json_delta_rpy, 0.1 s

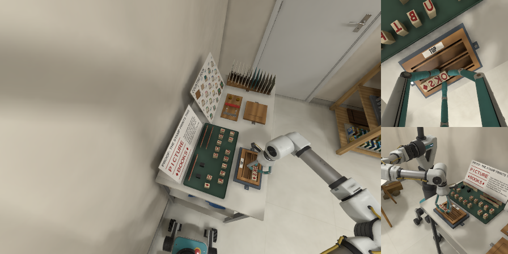R 558 -284 50, 6 -1 -100, 38 -92 3, 28, tips 0 -22 199, 15 8 198, -20 11 199. Camera 187 5 936, 53 11 -84, 20 -98 -1

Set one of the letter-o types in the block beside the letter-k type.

{"arm": {"position": {"x": -0.2, "y": 0.0, "z": 5.4}, "grip": 0.18, "index": {"index_x": 0.8, "index_y": 1.2, "index_z": 0.0}}}
